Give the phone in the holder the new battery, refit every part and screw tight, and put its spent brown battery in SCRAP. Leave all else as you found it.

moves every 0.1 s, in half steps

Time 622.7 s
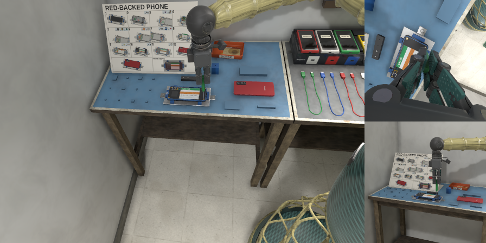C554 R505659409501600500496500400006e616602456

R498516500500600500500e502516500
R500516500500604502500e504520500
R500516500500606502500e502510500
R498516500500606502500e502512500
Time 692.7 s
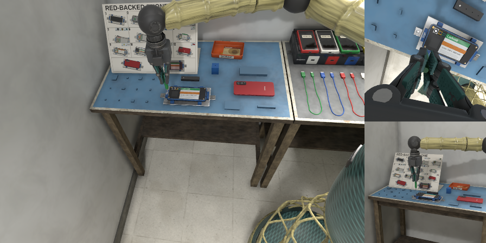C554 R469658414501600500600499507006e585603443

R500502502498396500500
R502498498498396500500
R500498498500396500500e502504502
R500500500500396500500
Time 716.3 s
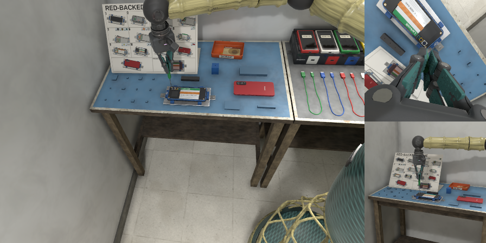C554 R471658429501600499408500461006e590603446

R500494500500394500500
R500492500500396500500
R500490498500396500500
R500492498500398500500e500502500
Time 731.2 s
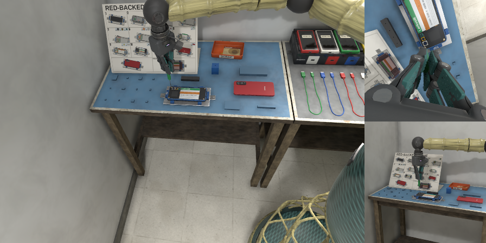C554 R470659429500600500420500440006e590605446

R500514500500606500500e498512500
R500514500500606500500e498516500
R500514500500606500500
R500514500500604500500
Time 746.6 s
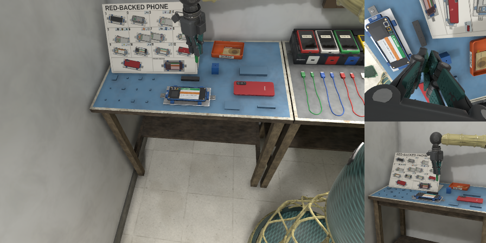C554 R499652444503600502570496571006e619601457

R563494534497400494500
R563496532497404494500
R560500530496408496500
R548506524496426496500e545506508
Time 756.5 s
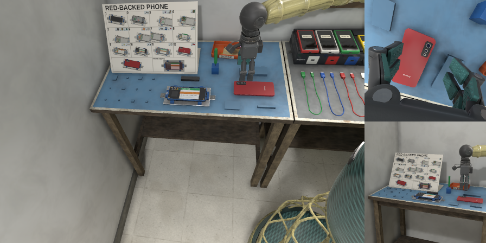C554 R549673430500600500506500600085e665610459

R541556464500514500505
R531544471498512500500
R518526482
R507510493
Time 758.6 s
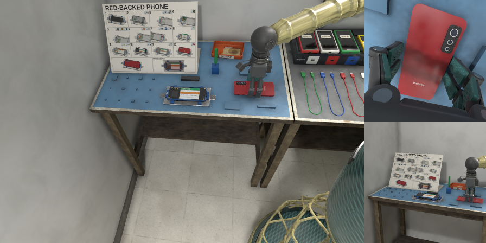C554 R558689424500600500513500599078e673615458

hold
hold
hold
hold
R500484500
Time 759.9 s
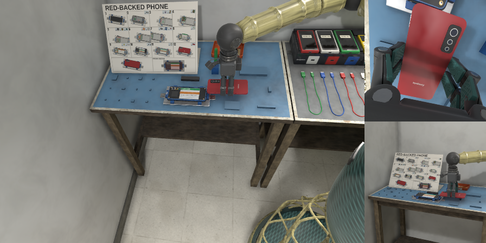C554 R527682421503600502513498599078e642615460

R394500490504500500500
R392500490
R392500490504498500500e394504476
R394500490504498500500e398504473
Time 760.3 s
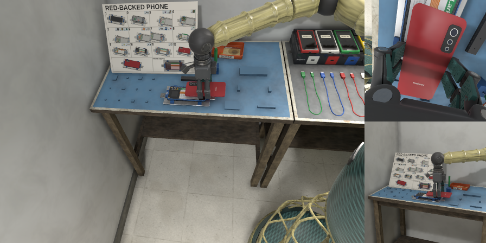C554 R504682420504600504513496599078e619616456

R398500491504500500500e402504469
R412500494
R434500494502500500500
R464500497
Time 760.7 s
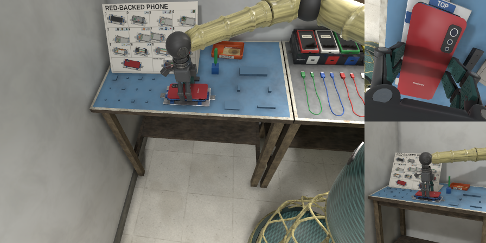C554 R488682418505600505513494599078e601616450

hold
hold
hold
hold
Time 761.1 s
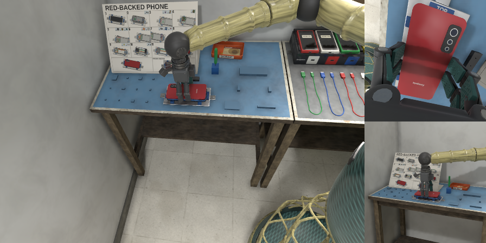C554 R487682419505600505513494599078e600616450

hold
R500506500
R502512500
R504510502
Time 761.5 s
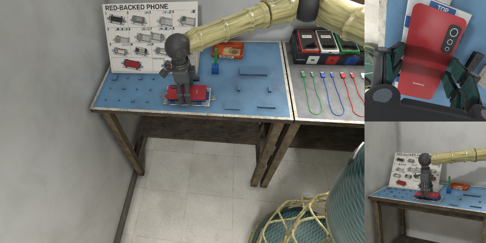C554 R487684419505600505513494599078e600617450

R506504505
R504502504498500504500
R502504502493500505500
R502504502493500505500
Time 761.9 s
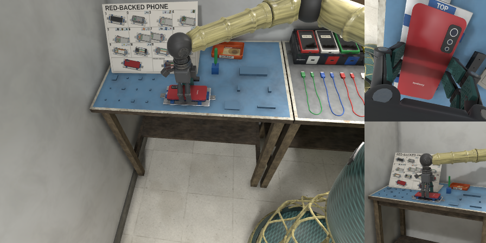C554 R488685419502600502513498599078e602618450

R500506500493500505500
hold
R498502500
hold
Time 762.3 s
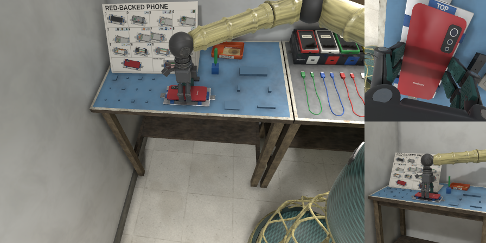C554 R488685419500600500513500599078e604619451

hold
R500502500
hold
R500502500500500500510
R500502500500500500508
hold
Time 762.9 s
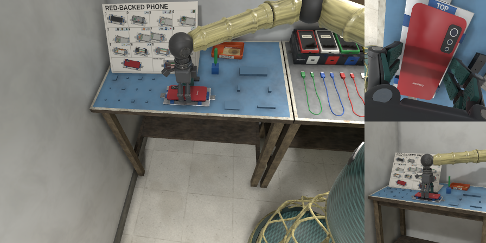C554 R488686419501600500513500599088e604619451

hold
R500496498
R500488498
R500480500
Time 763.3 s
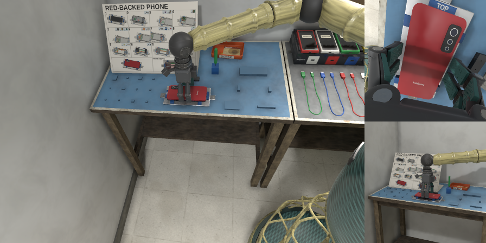C554 R488685419500600500513500599086e604618451

R500480500
R500488498500500500464
hold
hold
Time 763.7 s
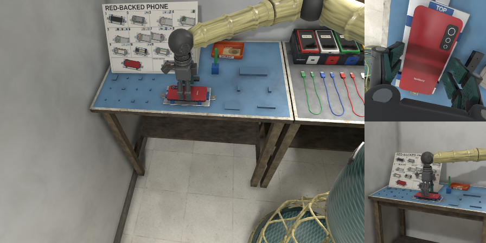C554 R488682419500600500513500599073e604617451

hold
hold
hold
hold
R500504500
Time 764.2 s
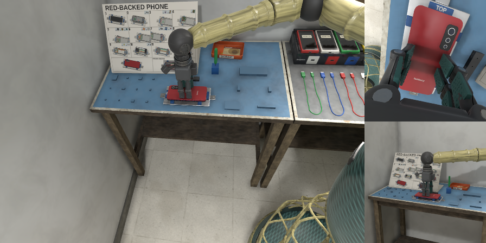C554 R488682419500600500513500599050e604617451

R500510500
R500522500
R500532500e496524496
R500534500500500498500e496524496
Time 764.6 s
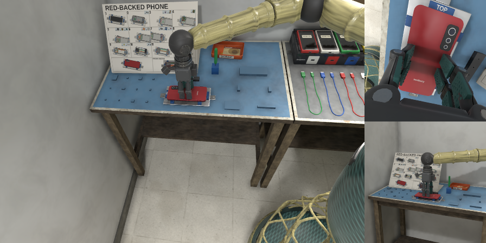C554 R488683419500600500513500599050e604618451

Re500516498
hold
hold
R500514500500500498503
R500496500500500498515
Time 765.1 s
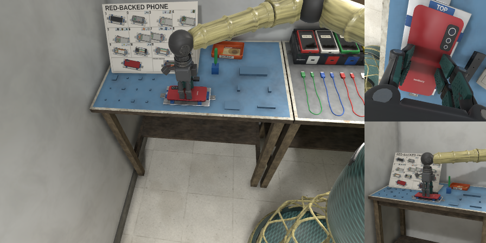C554 R488683419501600500513500599051e604618451

R500480500
R500460498500500500519
R496438500
R490424501500500500526e490468499
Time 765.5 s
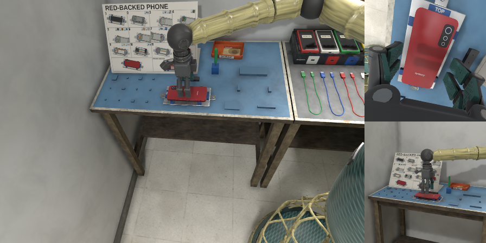C554 R488676419501600500513500599085e603614451

R486418501
R484418501500500500516
R488434499
R492452499
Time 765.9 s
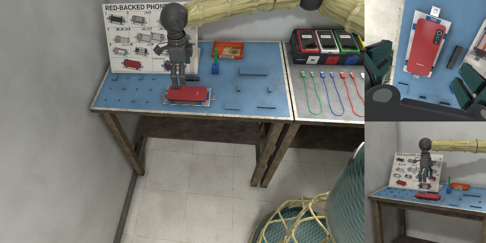C554 R485659419501600500513500599112e601606451

R496478502
hold
hold
R500500498
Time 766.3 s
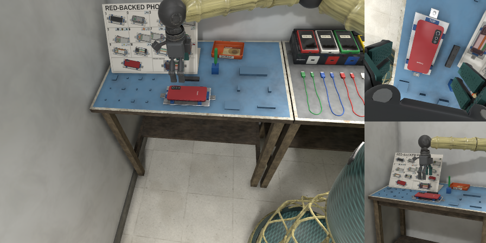C554 R484656420501600500513500599112e600605451

hold
hold
hold
hold
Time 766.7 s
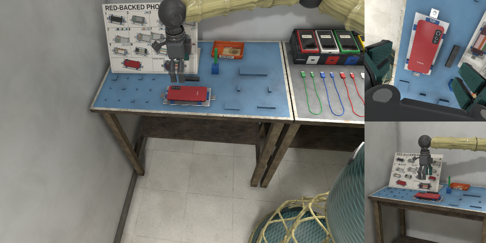C554 R484656420501600500513500599112e600604451

hold
hold
hold
hold
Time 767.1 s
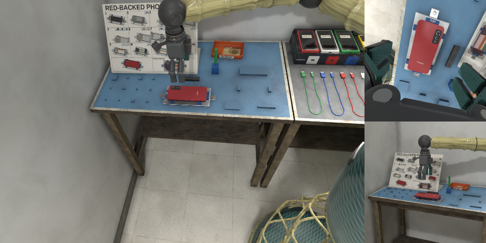C554 R484656420501600500513500599112e600604451

done
